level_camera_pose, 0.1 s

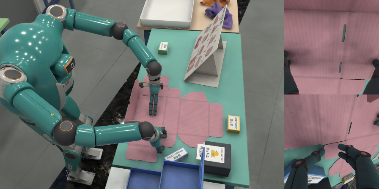R 27 1112 690, 30 89 33, 7 -37 93, 33, tips 0 -26 146, 12 24 147, -12 25 146. L 4 1143 967, 1 100 -1, 18 1 98, 126, tips 0 102 125, 12 -103 128, -12 -103 128. Base. Camera 1139, -5 75 66, 100 6 0
R507778422530589533507463593033t500500500i500500500m500500500 L501786492501600499518501598126t500500500i500500500m500500500 B500500500

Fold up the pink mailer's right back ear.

R507779423530589533507463593034 L500791493501600505520495598126t500494506i500511508m500508506
